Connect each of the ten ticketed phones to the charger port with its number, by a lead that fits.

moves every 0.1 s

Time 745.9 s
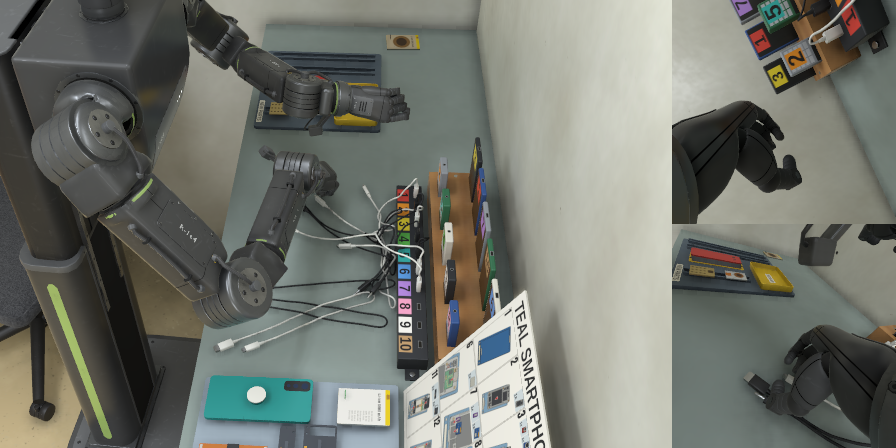C544 R489768547474593526571500571014t514520591i514558591m505537562r492533555l482533550e464727446 L533732570564530570425506566013t514478590i514443591m505464562r492466556l482467550e442724613

R490500502500507500500
R485502503501512500500t500503499i500497499m500500499r500500499e483513504
R482503505501514500500t500502500i500499500m500500501r500501500
R483507504501514500500t500502499i500498499m500500499
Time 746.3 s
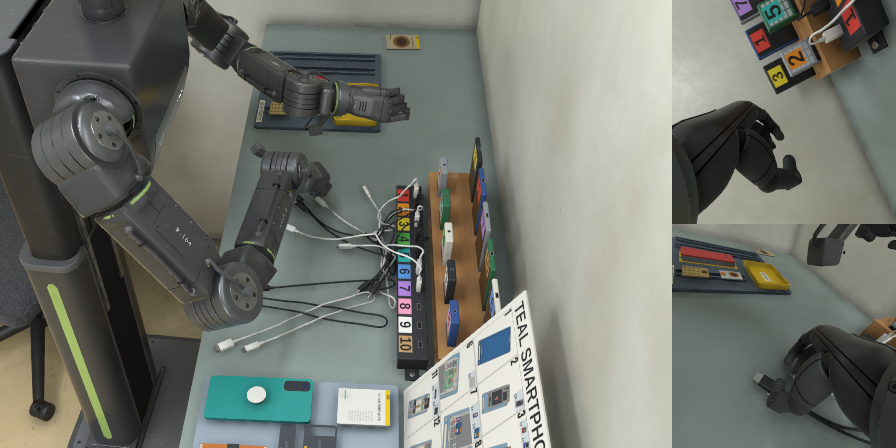C544 R486768548476593528576500565012t514522590i514556591m505537562r492533555l482533550e459730447 L533732570564530570425506566013t514478590i514443591m505464562r492466556l482467550e442724613

R486511504500512500500t500500501i500500501m500500501
R491514502500508500500
R494514501 L499500499
R497512499
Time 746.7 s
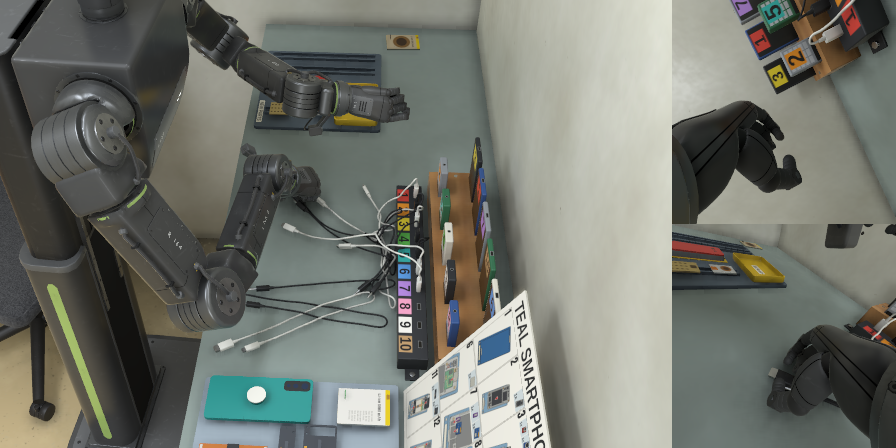C544 R482772549479593532584500554011t514523591i514556592m505536563r492534555l482533550e453734449 L533732570564530570425506566013t514478590i514443591m505464562r492466556l482467550e442724613

R498509499
hold
hold
R499501499
Rt500501499i500499499
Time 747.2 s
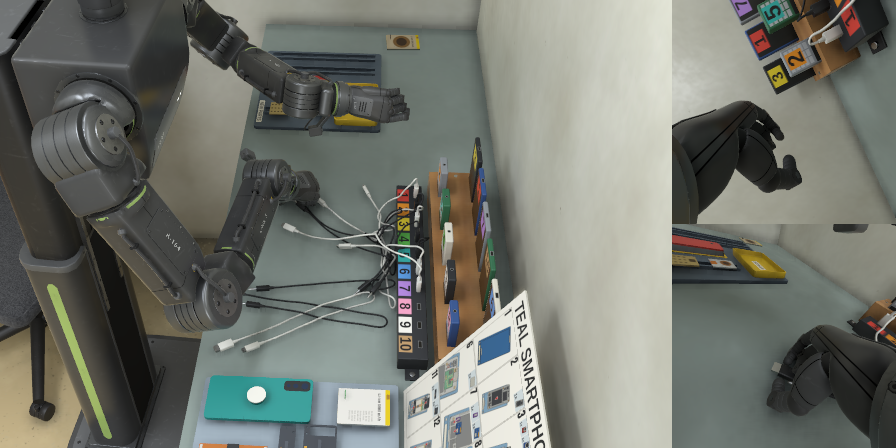C544 R482775549480593532584500554011t514523591i514556592m505536563r492534555l482533550e452735449 L533732570564530570425506566013t514478590i514443591m505464562r492466556l482467550e442724613

Rt500503499i500496499m500500499r500500499
Rt500505498i501494498m500500497r500500497l501500498
hold
R500500499t500504499m500500497
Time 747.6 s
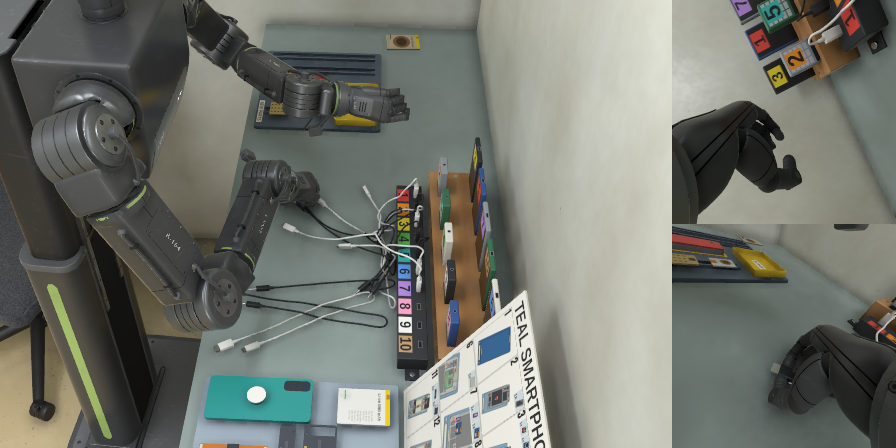C544 R482775549479593532584500554005t515526589i515551590m505536560r492534553l482533548e452735449 L533732570564530570425506566013t514478590i514443591m505464562r492466556l482467550e442724613

R501499497m500500497r500500498l500500498
R503499495t500501500i500500501r500500498
R503499493m500500497r500500498l500500498
R503499493i500499500r499501498l500501499
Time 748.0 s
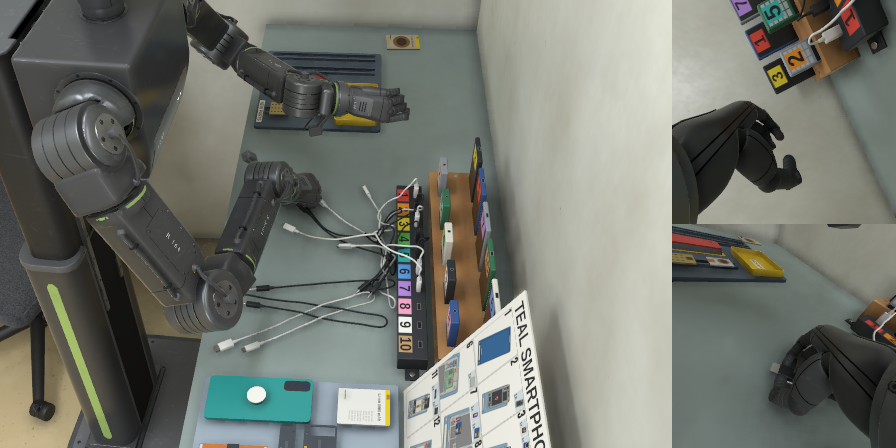C544 R483775548480593532584500554005t515527589i515552591m505536557r492534551l482533546e452735448 L533732570564530570425506566013t514478590i514443591m505464562r492466556l482467550e442724613

R503499493t500501500i500498499m500501500r499501499
R503500494
Rt500502500m500500501
hold
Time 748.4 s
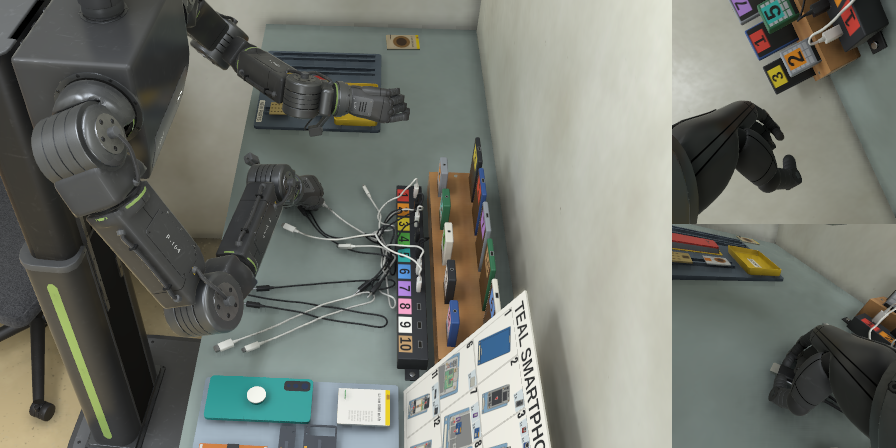C544 R484775546480593532584500554005t515527590i515551591m505537557r491535550l482534546e453734447 L533732570564530570425506566013t514478590i514443591m505464562r492466556l482467550e442724613

Rt500501500i500499500r500500501
Rm500500501l500499501
Rr500499502
Rm500500502l500499501
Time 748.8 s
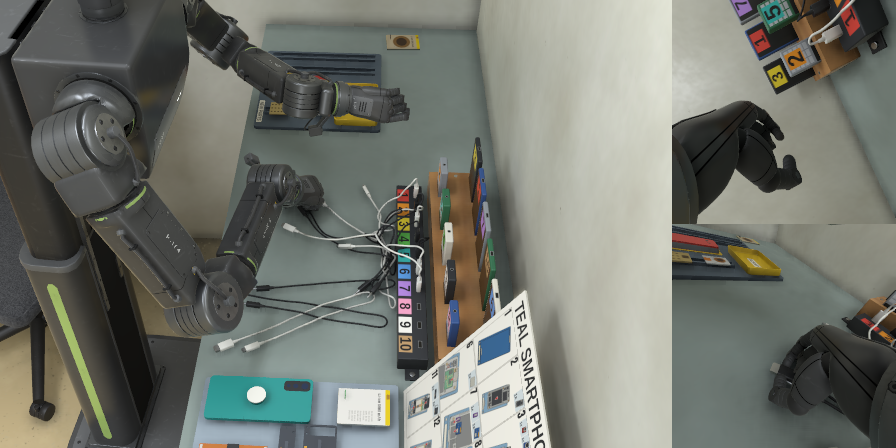C544 R484775546480593532584500554005t515527590i515552591m505537558r491535551l482533546e453734447 L533732570564530570425506566013t514478590i514443591m505464562r492466556l482467550e442724613

Ri500498500m500500501
Rt499502500r500501499
R498499502i500498499m500500499l501501499
R498499504
